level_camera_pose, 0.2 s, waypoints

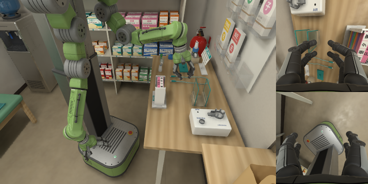R -272 904 512, 26 96 13, -86 29 -42, 126, tips 18 -74 147, 18 74 147, -18 74 147, -18 -74 147. L 247 540 752, 26 96 -12, -96 27 10, 29, tips 18 22 146, 18 -22 147, -18 -22 146, -18 24 146. Base. Camera 1508, -2 66 75, 100 3 0
R432726378526596513414529458126t500500500i500500500m500500500r500500500 L562635438526596488404527510029t500500500i500500500m500500500r500500500 B500500500

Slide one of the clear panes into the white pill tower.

L577635437519598493403520512023t500498500i500504499m500504499r500497499
